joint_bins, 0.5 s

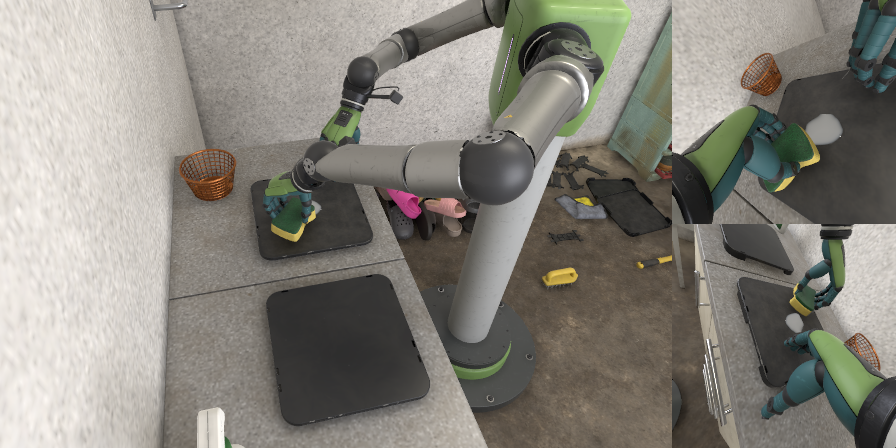R joints 57 14 -72 101 53 -67 12, 452 121 54, -1 -1 -100, 40 92 -1, 96, tips 15 -12 123, 21 106 124, 4 106 125, -13 107 122, -28 104 102. L joints 102 68 -125 105 -100 29 -166, 538 323 63, 0 -1 -100, -88 47 -1, 40, tips 16 -15 125, 21 -70 126, 4 -69 126, -13 -65 122, -27 -64 110. Camera 316 1058 763, 12 -71 -70, -99 -16 -1

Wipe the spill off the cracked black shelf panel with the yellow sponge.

128 127 128 128 127 128 129 255 128 128 128 128 128 128 128 128 128 128 128 128 128 128 128 128 129 128 128 128 128 127 65 128 128 128 128 128 128 128 128 128 128 128 128 128 128 128
